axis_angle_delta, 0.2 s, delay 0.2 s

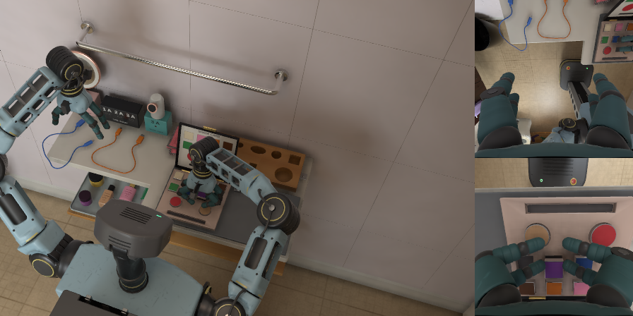R 439 -15 25, -19 -1 -98, -4 100 0, 20, tips 19 -19 109, 19 18 109, -19 20 109, -19 -20 109. L 393 310 321, 0 0 -100, 0 -100 0, 112, tips 19 66 131, 19 -66 131, -19 -66 131, -19 66 131. Base. Camera -403 -338 1525, 57 15 -81, 32 -94 6

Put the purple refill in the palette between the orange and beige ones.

right position: -0.1 0.0 -0.4; gripper: 2.0; thumb: 0.0 0.0 0.0; index: 0.0 0.0 0.0; middle: 0.0 -0.7 -0.4; ring: 0.0 0.7 -0.4
left position: 0.0 0.0 0.0
base: 0.0 0.0 0.0
